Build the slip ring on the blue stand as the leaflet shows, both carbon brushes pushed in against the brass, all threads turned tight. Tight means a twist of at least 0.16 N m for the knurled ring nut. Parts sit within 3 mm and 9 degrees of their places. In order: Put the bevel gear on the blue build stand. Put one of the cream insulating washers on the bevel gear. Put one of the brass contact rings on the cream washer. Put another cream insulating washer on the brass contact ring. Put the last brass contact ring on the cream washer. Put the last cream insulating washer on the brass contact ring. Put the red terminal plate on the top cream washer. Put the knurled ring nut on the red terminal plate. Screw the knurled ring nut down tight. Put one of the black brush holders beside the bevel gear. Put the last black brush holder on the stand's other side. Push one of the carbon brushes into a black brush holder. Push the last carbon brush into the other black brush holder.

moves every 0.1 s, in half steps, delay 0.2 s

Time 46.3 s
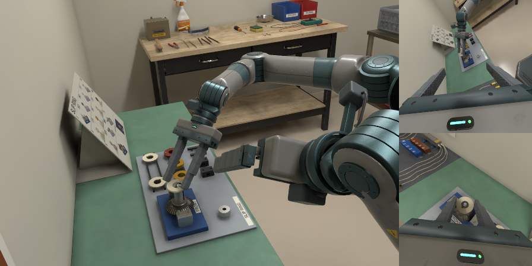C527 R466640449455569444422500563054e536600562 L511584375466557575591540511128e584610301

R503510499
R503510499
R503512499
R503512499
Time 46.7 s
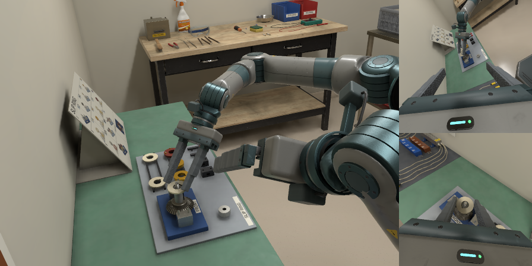C527 R466642449455569444422500563054e537600562 L511584375466557575591540511128e584610301

R503512499
R503512499
R503512499
R503510499
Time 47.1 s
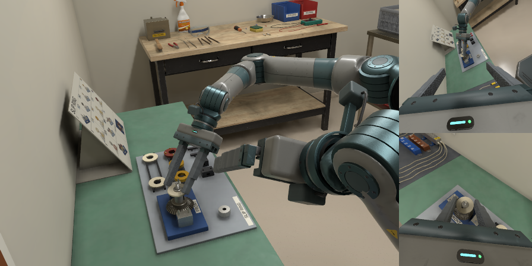C527 R466644449455569444422500563054e537601562 L511584375466557575591540511128e584610301

R503510499
R503512499
R503512499
R503512499
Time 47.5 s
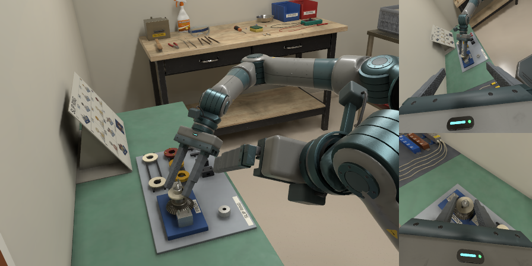C527 R466646449455569444422500563054e537602562 L511584375466557575591540511128e584610301

R503512499
R503512499
R503512499
R503512499
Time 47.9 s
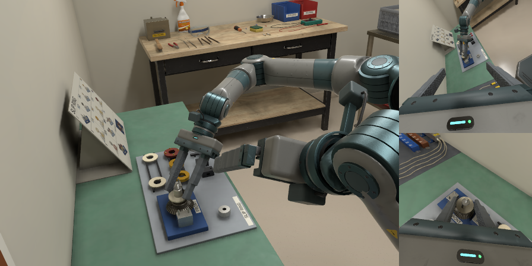C527 R466649449455569444422500563054e537603562 L511584375466557575591540511128e584610301

R503512499
R504512500
R503508499
R503504499
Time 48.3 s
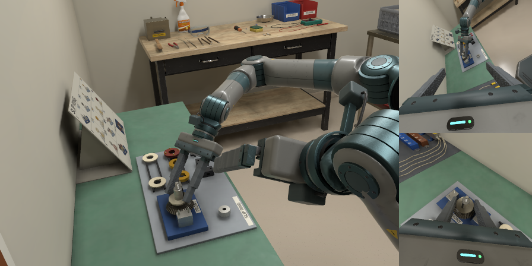C527 R466652449455569444422500563054e537604562 L511584375466557575591540511128e584610301

hold
hold
R503500499500500500510
R503500499500500500507
hold
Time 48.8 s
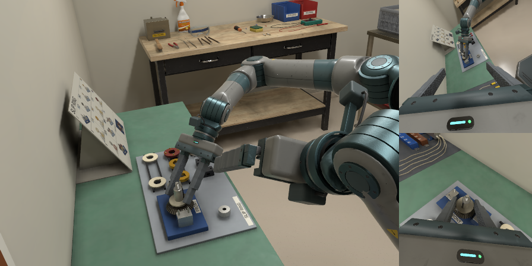C527 R466652449455569444422500563054e537604562 L511584375466557575591540511128e584610301

hold
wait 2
R503476499
R502456501
R502426505501504503500
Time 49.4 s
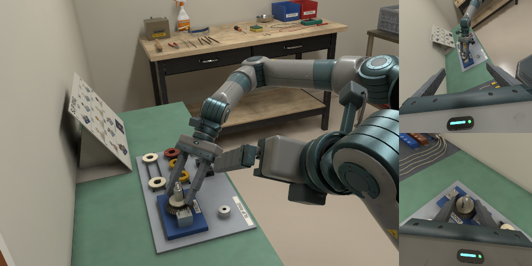C527 R466652449455569444422500563061e537604562 L511584375466557575591540511128e584610301

R503414517500510500500
R505426553502530501500e517468521
R503452594501550498500
R502480631503568499500
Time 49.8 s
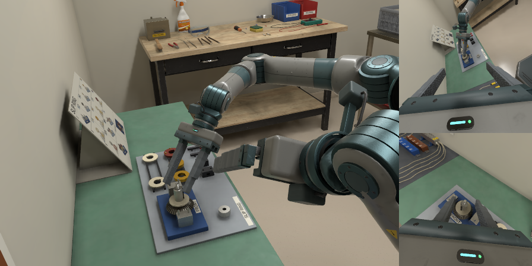C527 R466640452452570447426500567061e538600563 L511584375466556575591540511128e584610301

R503502651501578498503
R505532658501582498500
R505558652501580498500
R505574623501566498500
